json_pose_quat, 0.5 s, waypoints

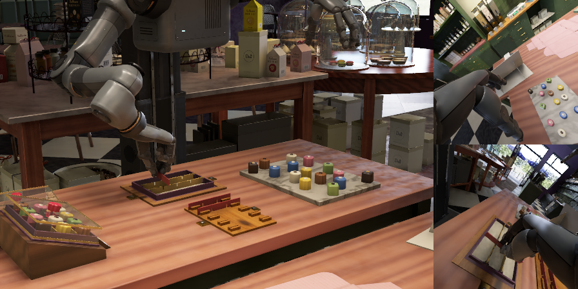R 417 -439 53, -7 12 -99, 16 98 10, 0, tips 16 41 123, 24 54 124, 6 53 124, -14 43 56. L 605 -33 329, 0 0 -100, -100 0 0, 96, tips 17 13 122, 29 -106 123, 6 -107 125, -18 -107 121. Camera 1509 -1359 506, -67 69 -27, 72 70 -1
{"right": {"position": [0.417, -0.439, 0.053], "rotation": [0.038, -0.077, -0.995, -0.055], "gripper": 0.000, "thumb": [0.016, 0.041, 0.123], "index": [0.024, 0.054, 0.124], "middle": [0.006, 0.053, 0.124], "ring": [-0.014, 0.043, 0.056]}, "left": {"position": [0.605, -0.033, 0.329], "rotation": [0.000, -0.707, 0.707, 0.000], "gripper": 0.096, "thumb": [0.017, 0.013, 0.122], "index": [0.029, -0.106, 0.123], "middle": [0.006, -0.107, 0.125], "ring": [-0.018, -0.107, 0.121]}}

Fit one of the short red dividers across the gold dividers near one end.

{"right": {"position": [0.419, -0.439, 0.047], "rotation": [0.029, -0.064, -0.996, -0.053], "thumb": [0.021, 0.072, 0.108], "index": [0.023, 0.039, 0.117], "middle": [0.006, 0.037, 0.115], "ring": [-0.013, 0.043, 0.056]}, "left": {"position": [0.606, -0.033, 0.328]}}
